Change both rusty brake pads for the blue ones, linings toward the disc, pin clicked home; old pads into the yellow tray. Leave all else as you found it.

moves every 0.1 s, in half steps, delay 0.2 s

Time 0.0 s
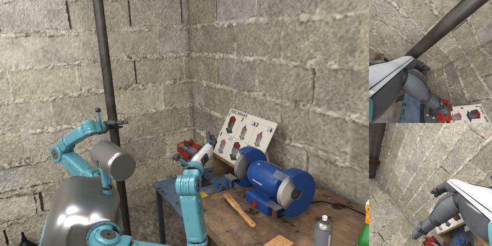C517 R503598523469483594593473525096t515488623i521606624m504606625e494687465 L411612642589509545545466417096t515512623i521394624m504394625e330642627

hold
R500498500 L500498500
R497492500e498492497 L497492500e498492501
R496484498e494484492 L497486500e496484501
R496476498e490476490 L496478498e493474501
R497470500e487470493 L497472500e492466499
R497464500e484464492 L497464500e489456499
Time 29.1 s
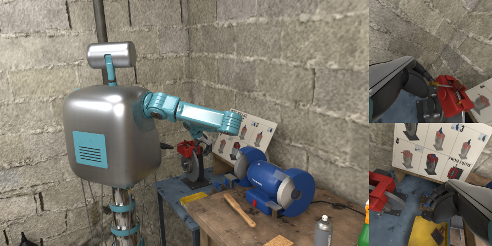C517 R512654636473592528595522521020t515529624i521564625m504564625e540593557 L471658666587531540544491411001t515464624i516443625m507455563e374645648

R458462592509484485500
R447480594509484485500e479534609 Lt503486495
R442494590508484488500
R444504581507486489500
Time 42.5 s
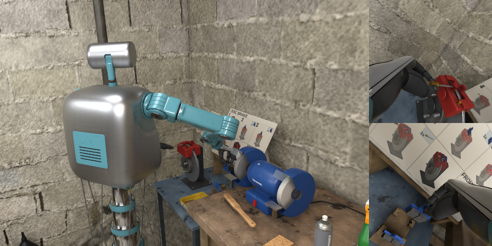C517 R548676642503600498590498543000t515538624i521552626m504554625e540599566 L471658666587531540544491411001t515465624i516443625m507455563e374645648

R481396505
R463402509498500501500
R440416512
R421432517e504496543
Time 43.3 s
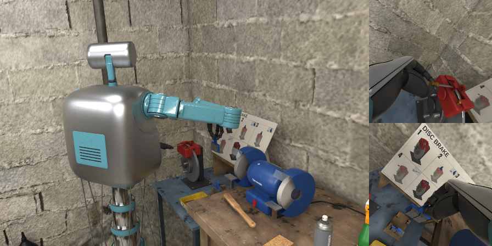C517 R531638645503600498590499544000t515538624i521552626m504554625e542590571 L471658666587531540544491411001t515465624i516443625m507455563e374645648

R420484566e476494614
R434492584498500501500e472468615
R446496592e467456606
R452498594e462452594
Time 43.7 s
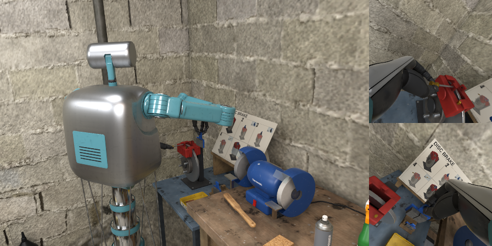C517 R512634655502600497590499544000t515538624i521552626m504554625e538592592 L471658666587531540544491411001t515465624i516443625m507455563e374645648

R458500585e460458581
R465504572e462480561
R478514546e472498538
R489522522
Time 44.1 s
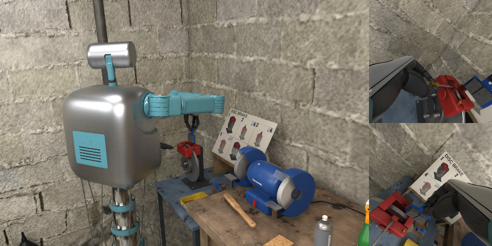C517 R502634674502600496590500544000t515538624i521552626m504554625e530583613 L471658666587531540544491411001t515465624i516443625m507455563e374645648

R498516507
hold
R500500500
hold
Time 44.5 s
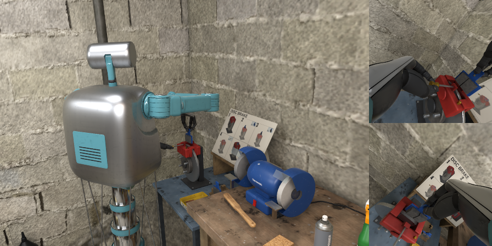C517 R499637680502600496590500544000t515538624i521552626m504554625e526584619 L471658666587531540544491411001t515465624i516443625m507455563e374645648

Lt503485495
R500500497503502498500
R500504497508504494500
R499506498508504491500
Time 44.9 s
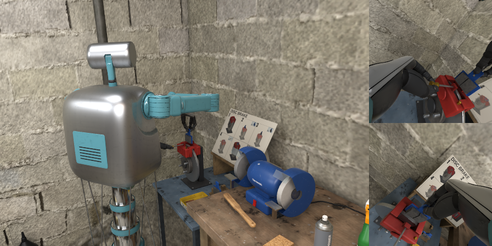C517 R499637680502600496590500544000t515538624i521552626m504554625e526584619 L471658666587531540544491411001t515465624i516443625m507455563e374645648

R499506498507504492500
R500506500503504495500
R502508499
R503508500
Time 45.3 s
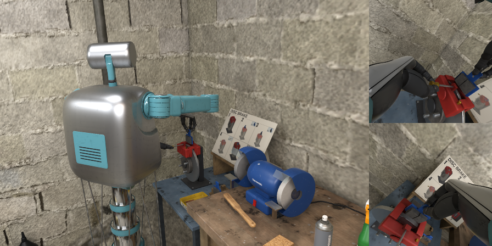C517 R499638680507600501591493541000t515538624i521552626m504554625e525585619 L471658666587531539544491411001t516465624i516443625m507455563e374645648

R503508500
R504508502
R505506503
R508504504
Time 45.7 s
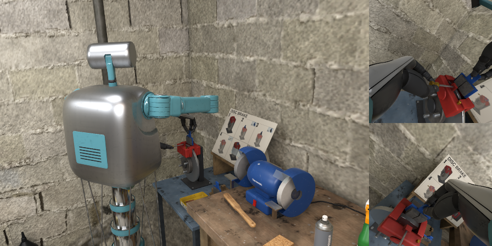C517 R499640680508600502591492540000t515538624i521552626m504554625e525586619 L471658666587531539544491411001t516465624i516443625m507455563e374645648

R508502504
R507504502
R504508502
R503510500
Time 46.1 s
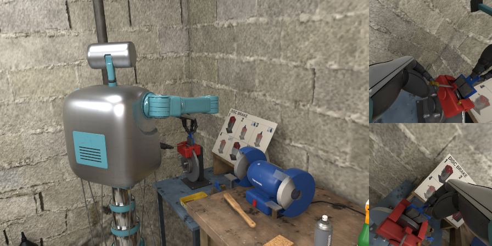C517 R501642681508600502591492540000t515538624i521552626m504554625e525587619 L471658666587531539544491411001t516465624i516443625m507455563e374645648

R500510500
R500508500
R500510500
R500510500
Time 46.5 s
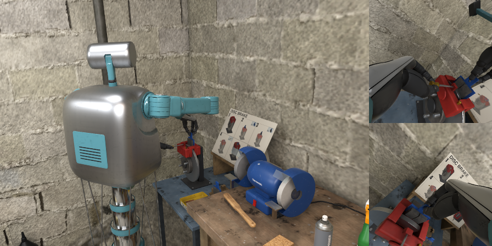C517 R501644681508600502591492540000t515538624i521552626m504554625e525588618 L471658666587531539544491411001t516465624i516443625m507455563e374645648

R500510500 Lt501485495
R498508501
R497510500
R499510498
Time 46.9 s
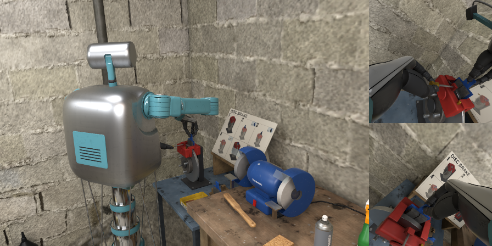C517 R501646681508600502591492540000t515538624i521552626m504554625e525589618 L471658666587531539544491411001t516465624i516443625m507455563e374645648

R500510500
R500508500
R500510500
R500510500
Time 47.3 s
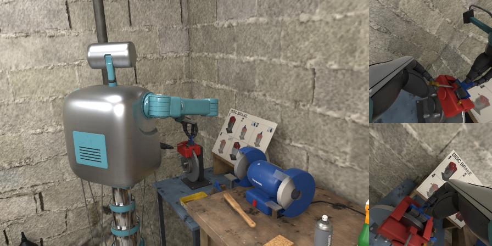C517 R501648681508600502591492540000t515538624i521552626m504554625e525590618 L471658666587531540544491411001t516465624i516443625m507455563e374645648

R500510500
R500510500
R500510500
R499508498
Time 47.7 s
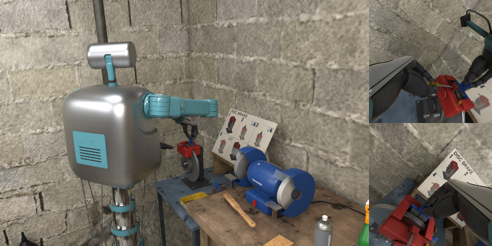C517 R501651681508600502591492540000t515538624i521552626m504554625e524592618 L471658666587531540544491411001t516465624i516443625m507455563e374645648

R499508498
hold
R500504500500500500500
hold
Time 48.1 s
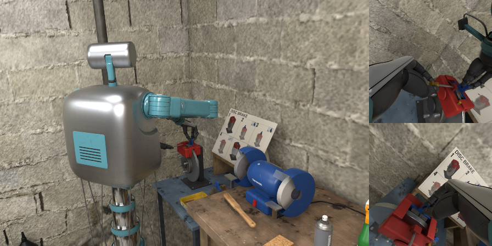C517 R501653681508600502591492540000t515538624i521552626m504554625e524593618 L471658666587531540544491411001t516465624i516443625m507455563e374645648

hold
Rt502511496i500493497m500498499
R500500500t501504499i500498499m500499500e500492503
R500490500t500499500i500501500m500501500
R500474500t500499500m500501500
R504456492500494500500t500498500i500501500m500502500
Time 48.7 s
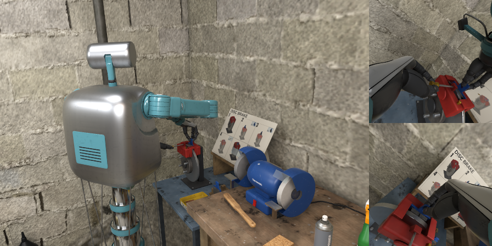C517 R501653681508600502591492540001t515538624i521553626m504554625e524592618 L471658666587531540544491411001t516465624i516443625m507455563e374645648

R508450481499482498500t500498500i500502500m500503500
R518464465497464500500t500493500i500510500m500508500
R526484449494446499500i500511500m500508500
R529496441494438499500i500508499e561470397
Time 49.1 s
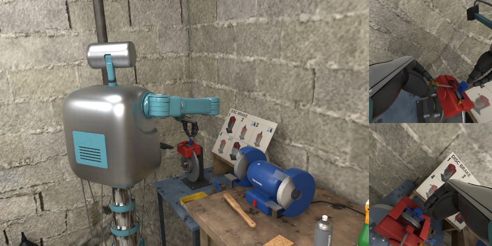C517 R502645680508600503589491545005t515535624i521554626m504556625e527588616 L471658667587531539544491411001t516465624i516443625m507455563e374645648

R528498439494436499500
R529500441496436498500
R529504441495436497500
R530508445495434497500
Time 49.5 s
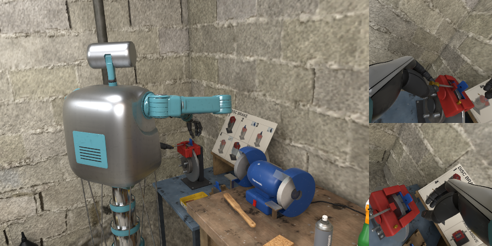C517 R508643668508600502562493578019t515530624i521564625m504564625e539582596 L471658666587531539544491411001t516465624i516443625m507455563e373645648

R530512448496434498500
R530520451498436497500
R529526453498436497500
R529532459496438495500
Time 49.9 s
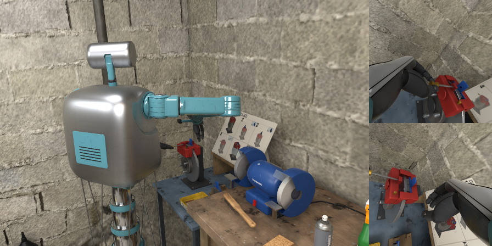C517 R514644656509599503519495598020t515530624i521564625m504564625e544579571 L471658666587531539544491411001t516465624i516443625m507455563e373645648

R530532463499440496500
R529536469499444496500
R527536473499446496500
R526538474499448496500
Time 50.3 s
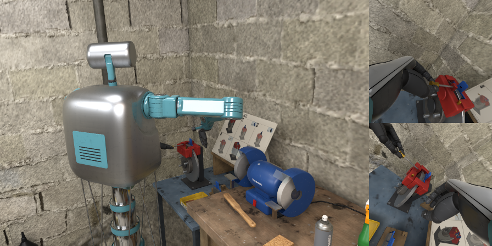C517 R520651647510599506474497597020t515530624i521564625m504564625e543578557 L471658666587531539544491411001t516465624i516443625m507455563e373645648

R526540474502448496500
R524542476502448496500
R526544474502444496500
R527548473502438496500
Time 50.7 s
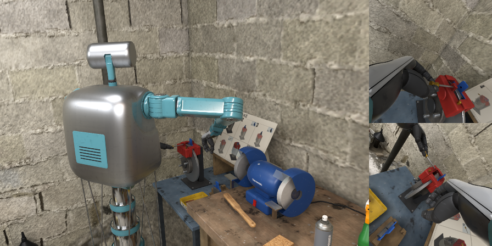C517 R526659642510599510440498580020t515530624i521564625m504564625e543578556 L471658666587531539544491411001t516465624i516443625m507455563e374645648

R524552476503434495500
R521556478503434495500
R518558481503434495500
R514560486505434496500
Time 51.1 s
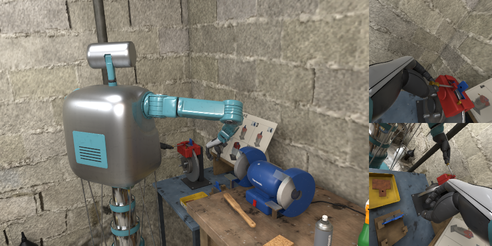C517 R531669637508598516412499548020t515530624i521564625m504564625e543583561 L471658666587531540544491411001t516465624i516443625m507455563e374645648

R509562493505436496500e493538572
R506566495505436496500
R504562499503440498500
R502556499503446498500
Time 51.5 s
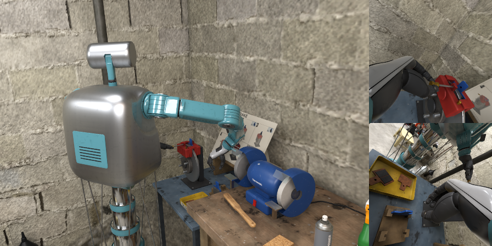C517 R534681634501598521400500502020t515530624i521564625m504564625e542591573 L471658666587531540544491411001t516465624i516443625m507455563e374645648

R503542500503458498500
R502530499503470498500
R500518500502484499500
hold
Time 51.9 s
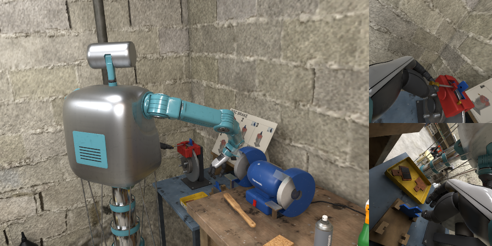C517 R534693634493597523407502464020t515530624i521564625m504564625e538600586 L471658666587531540544491411001t516465624i516443625m507455563e374645648

hold
hold
R500506500
R500516500500498497500
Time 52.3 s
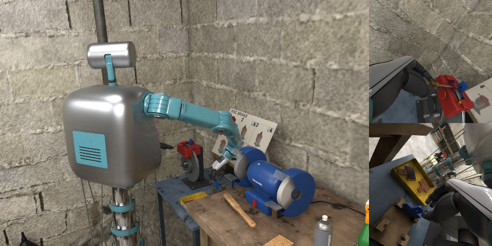C517 R534695634492597523410502457020t515530624i521564625m504564625e536602589 L471658666587531540544491411001t516465624i516443625m507455563e374645648

R498526501
R498530501
R497526500
R500518500
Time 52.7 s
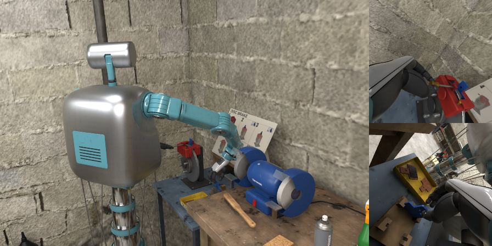C517 R534699634492597523410503456020t515530624i521564625m504564625e535604590 L471658666587531540544491411001t516465624i516443625m507455563e374645648

R500510500
R500504500
hold
hold
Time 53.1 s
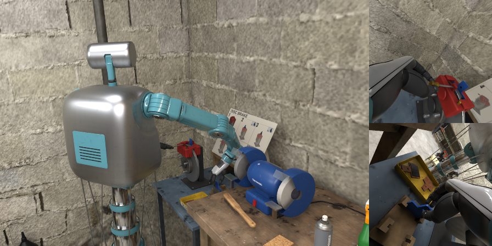C517 R534702634492597523410503456020t515530624i521564625m504564625e533607592 L471658666587531540544491411001t516465624i516443625m507455563e374645648

Rt500503500i500499500m500497500
Rt500505500i500496500m500495500
Rt500505500
Rt500505500i500496500m500495500
Rt500504500i500496500m500495500
Rt500504500i500496500m500495500
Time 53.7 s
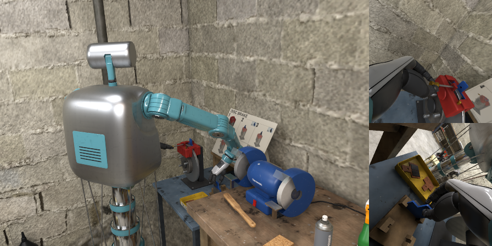C517 R534702634493597523410503456012t515534624i521561625m504560625e533607592 L471658666587531540544491411001t516465624i516443625m507455563e374645648

Rt500504500i500496500m500495500
Rt500504500i500496500m500495500
Rt500499500i500496500m501500500
Ri500495500m500500499
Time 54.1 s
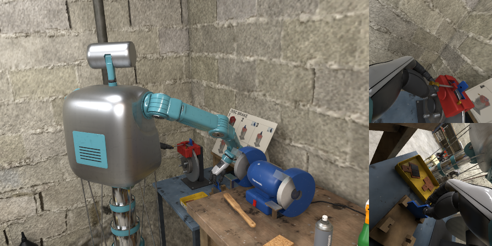C517 R534702634493597523410504456003t515537625i521556625m504555626e533607592 L471658666587531540544491411001t516465624i516443625m507455563e374645648

Rt500503499i500499500m500498499
Rt501510497i500498498m500495498
Rt501516495i500495497m500494498
Rt502517494i499492496m501494497
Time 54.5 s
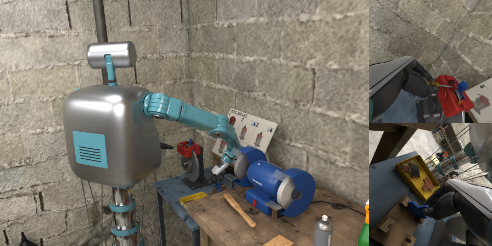C517 R534702634493597523410504456003t515536625i521554626m504554625e533607592 L471658666587531540544491411001t516465624i516443625m507455563e374645648

hold
Rt501515495m501493497
Ri500492497
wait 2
R500486500e510482497
R500468500
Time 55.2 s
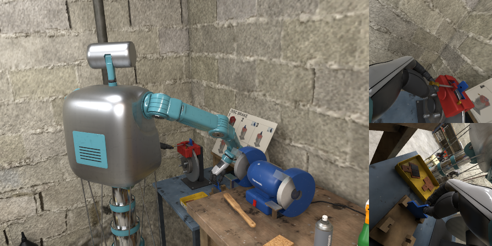C517 R534702634492597523410503456000t515539624i521554625m505554626e533607592 L471658666587531540544491411001t516465624i516443625m507455563e374645648

R500444500500502500500
R500428500500508500500
R500426500500528500500
R497432500501546502500
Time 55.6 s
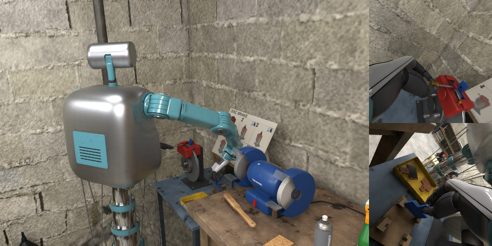C517 R534696634493597523410504457000t515539624i521554625m505554626e536602589 L471658667587531539544491411001t516465624i516443625m507455563e374645648

R497436500501556502500e521454430
R497434500500558503500e515454432
R497436500500558503500e509458431
R497436500501558502500
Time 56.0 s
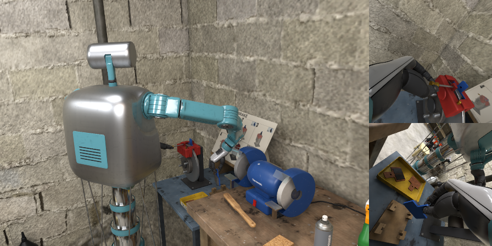C517 R534682634500597525401504484000t516539624i521554625m505554626e542591576 L471658666587531539544491411001t516465624i516443625m507455563e374645648

R499436498501556502500
R497434500501556502500
R498436501501558502500
R497436502501558502500
